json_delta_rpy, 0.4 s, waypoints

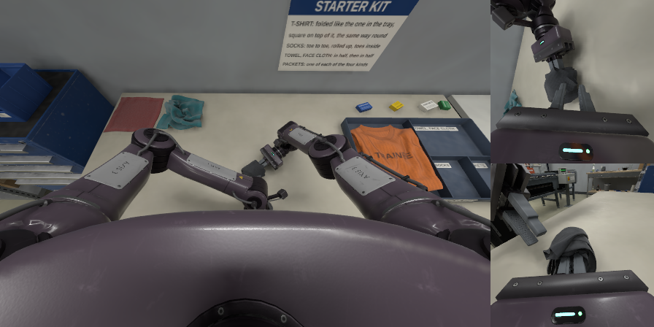R 430 -44 32, -52 80 -32, 83 55 3, 4. L 360 -61 67, 73 -12 -67, -67 -29 -68, 24. Base. Head 0 63. Camera 119 -1 713, 45 0 -89, 0 -100 0

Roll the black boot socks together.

{"right": {"position": {"x": 0.1, "y": -0.1, "z": -0.1}, "rotation": {"roll": -0.2, "pitch": 0.1, "yaw": 0.0}, "grip": 0.00}, "left": {"position": {"x": -11.1, "y": 1.9, "z": 10.7}, "rotation": {"roll": 0.0, "pitch": -0.1, "yaw": 0.0}}, "base": {"forward": -0.2, "left": 0.0, "turn_left": 0.0}, "head": {"pan": 0.1, "tilt": 0.0}}
